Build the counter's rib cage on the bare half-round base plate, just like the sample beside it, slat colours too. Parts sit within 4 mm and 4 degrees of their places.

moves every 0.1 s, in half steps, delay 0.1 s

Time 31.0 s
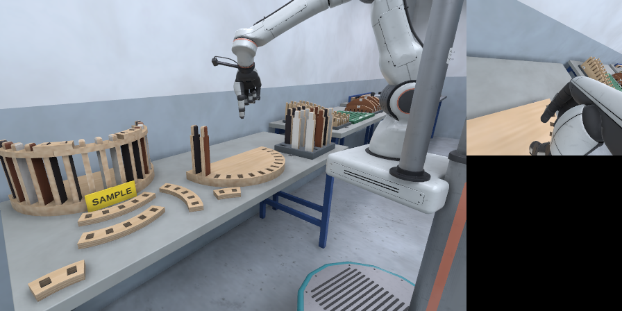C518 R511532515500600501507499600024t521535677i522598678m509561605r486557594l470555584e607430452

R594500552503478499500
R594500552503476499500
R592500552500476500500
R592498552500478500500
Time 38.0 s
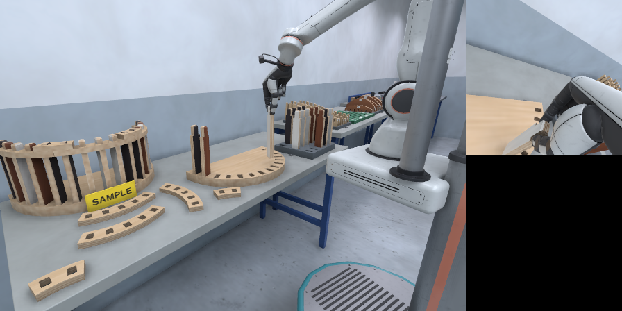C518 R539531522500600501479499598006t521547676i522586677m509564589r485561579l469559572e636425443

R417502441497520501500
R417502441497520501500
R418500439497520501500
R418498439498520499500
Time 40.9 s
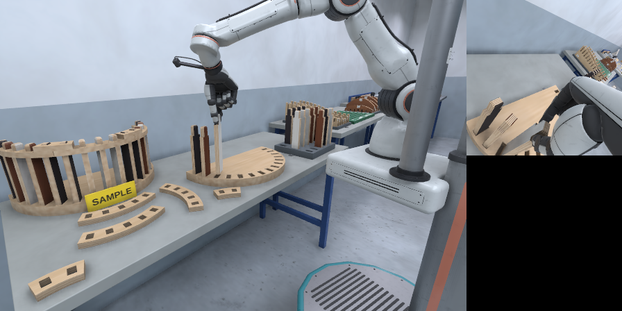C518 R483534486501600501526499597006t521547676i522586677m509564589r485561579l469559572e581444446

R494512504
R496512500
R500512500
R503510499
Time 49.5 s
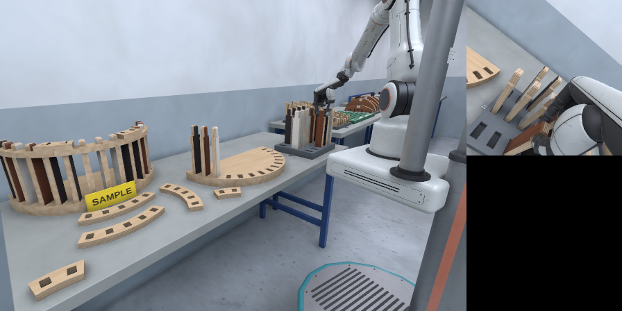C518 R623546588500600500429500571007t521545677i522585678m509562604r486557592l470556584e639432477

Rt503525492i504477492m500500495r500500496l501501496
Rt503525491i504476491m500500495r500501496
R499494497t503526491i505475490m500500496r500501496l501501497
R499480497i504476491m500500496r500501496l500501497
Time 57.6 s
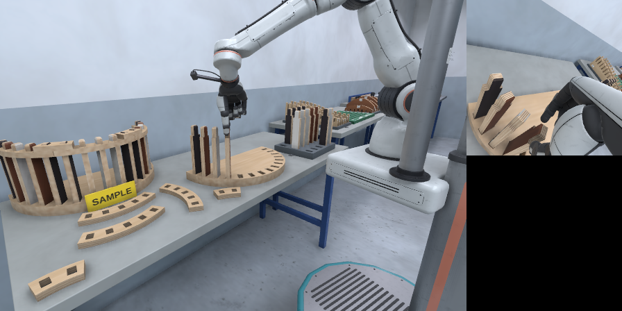C518 R493542484500600501505499600025t522535676i522598678m509563602r486558589l469556583e592436446

R518448522501496498500m500500502r500500503
R532472540501492498500r500500503
R548490561500488500500
R559496576499486502500
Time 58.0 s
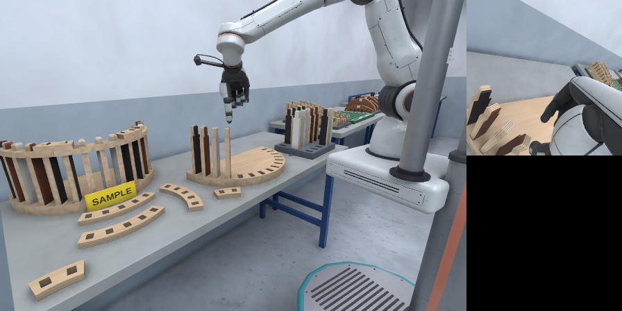C518 R497532489501600502502498600024t522535676i522598678m509562605r486558593l470555585e599433447

R565500584499484502500
R567500589502482501500
R568500587502482501500
R568500587502484501500
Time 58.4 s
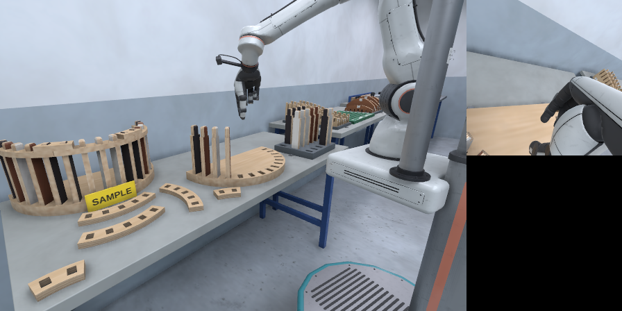C518 R510532507500600501490499599024t522535676i522598678m509562605r486558594l470556585e612428450

R568500587502484501500
R566500587502484501500
R567500589502484501500
R567500589502484501500
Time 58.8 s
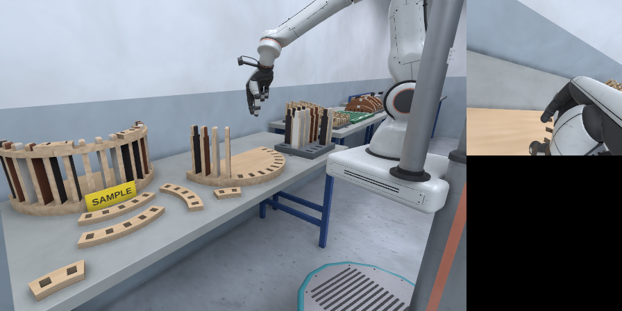C518 R524532527500600500476500597024t522535676i522598678m509562605r486558594l470556585e622426451

R569498590504484501500
R567498589504484501500
R566500587502482501500
R564500586503484499500
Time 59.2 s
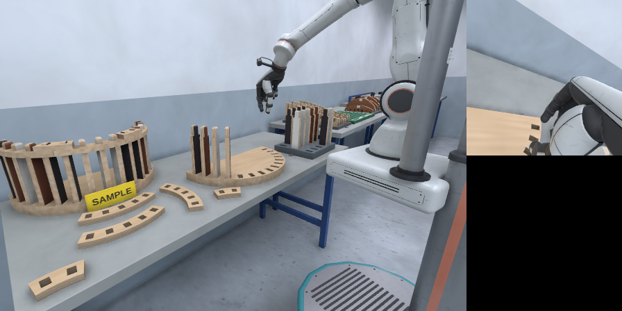C518 R539533546500600500464500593024t522535676i522598678m509562605r486558594l470556585e626426452

R564498586503484499500
R561498583502484501500
R561498583502486501500
R560500580502486501500
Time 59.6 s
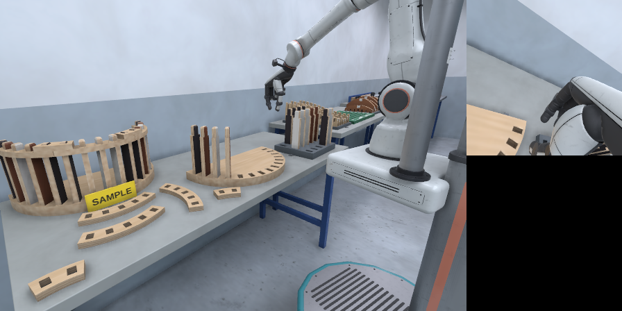C518 R552533565500600500452500588024t522535676i522598678m509562605r486558594l470556585e625427459

R561500581502484501500
R566498585502482501500
R566498587502482501500
R564498586503484499500
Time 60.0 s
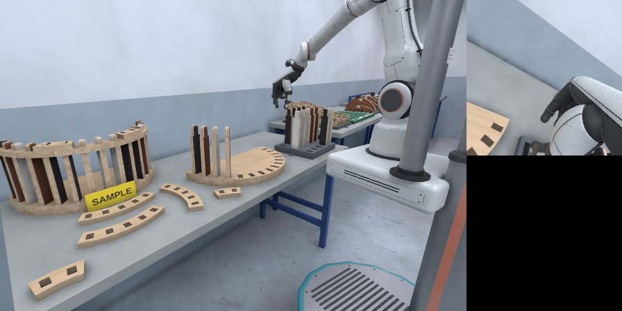C518 R566533584500600499441501581024t522535676i522598678m509562605r486558594l470556585e625430470

R561500583503484499500
R554498572502486501500
R545498557502488501500
R531498537504492501500
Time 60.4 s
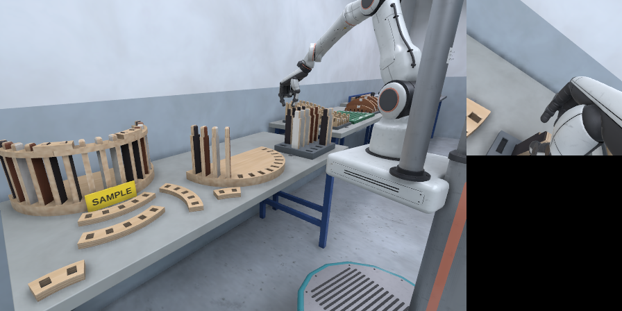C518 R579534602500600499432501573024t522535676i522598678m509562605r486558594l470556585e627436485

R516498519
R506498507503500499500
hold
hold
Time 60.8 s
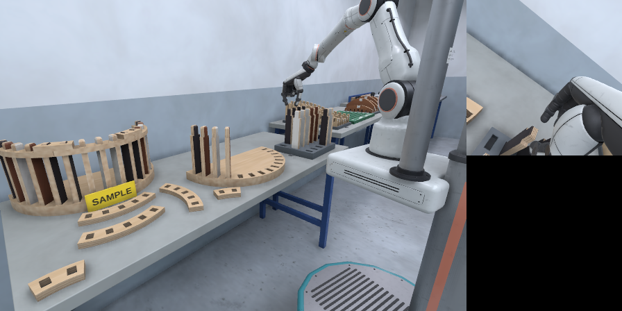C518 R584534608500600500429500571024t522535676i522598678m509562605r486558594l470556585e628438490

R501498496500500500500
hold
R501502498t499502500i499497500
R496514499t500503499i500496499
R494528500t500512498i501487497m500500497r500500497l500500497
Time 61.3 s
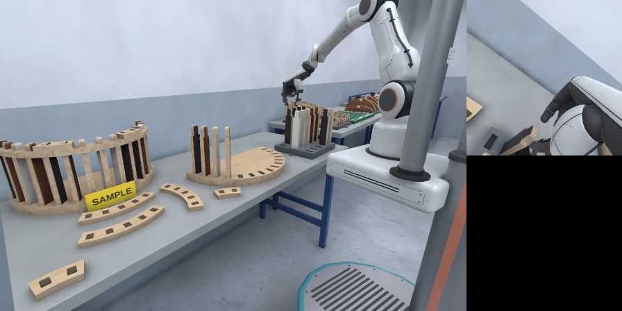C518 R584534608500600500429500571023t522535676i522598678m509562605r486558594l470556585e628438490

R496538500t500500501i500499500m500500501r500499500l501500500
R500542500t500505499i500494499m500500498r500500498l501500498
R501538498t500496501i499504501m500500502r500500502l500500502
R503530499t500504501i500496501l500500501
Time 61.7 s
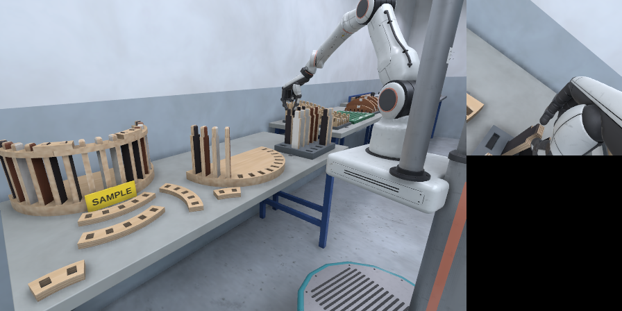C518 R583542608500600500429500570015t521540676i522592677m509562604r486557592l470555584e627440492

R501514498t500501501i500499501
Rt501511498i501490498m500500498r500500498l501500498
Rt500502500i500498500m500500501r500500501l501500500
Rt499499501i499501501m500500501r500500501
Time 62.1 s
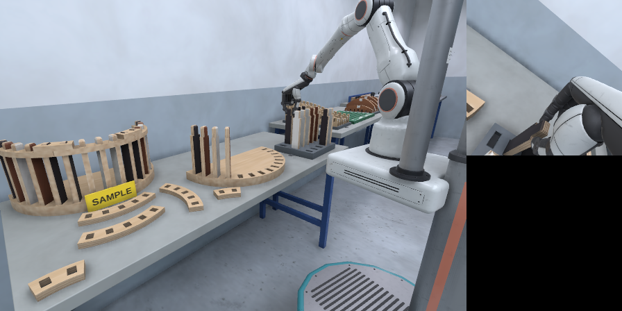C518 R583546608500600500429500570009t522544676i522588678m509562605r486557593l470555584e627441494

Rt500507498i501492498m500500499r500500499l500500499
Rt502521493i503480493m500500495r500500496l500500496
Rt503529490i505472490r500500496l501500496
Rm500500495r500500496l501501496
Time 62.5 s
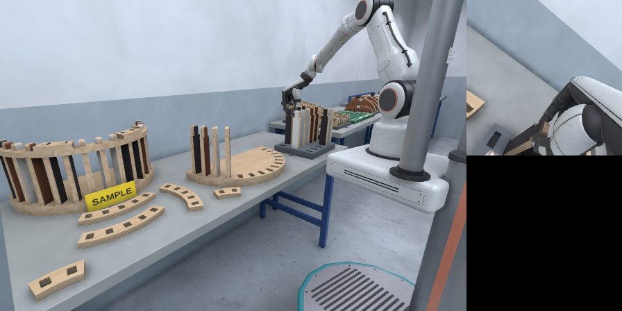C518 R583546608500600500429500570006t522546676i522586677m509562603r486557592l470555582e627441494

Rm500500495r500500496l501501496
Ri503475490r500501496
R501498496m500500496r500501496l500501497
R500496496m500500496r500501496l500501497
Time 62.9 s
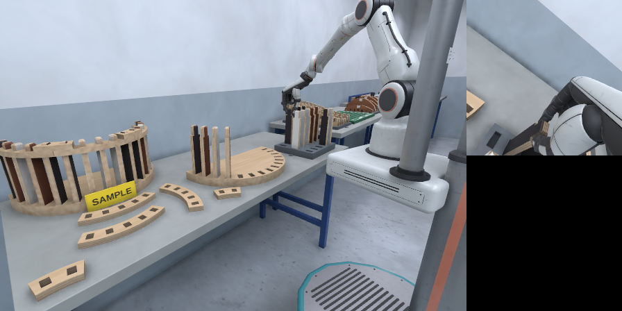C518 R583546608500600500429500570006t522547676i524585678m509562597r486557586l470556578e627441494

R500496496
Rm500500496r499501496l500501497
hold
Rm500501497r499502498l500501498
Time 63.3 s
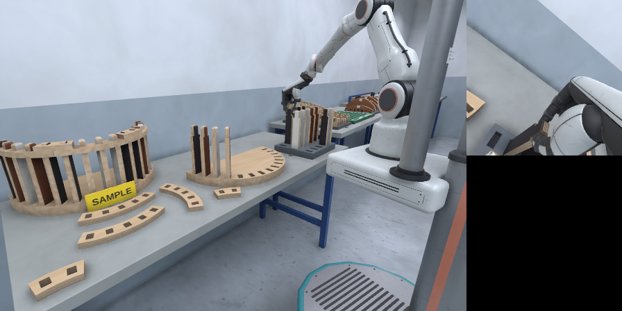C518 R582546608500600500429500570006t521547676i523585677m509562593r486558582l470558574e627441493

R501488498
R501472498m500502498r500502499l500501499
R501450496
R502434494
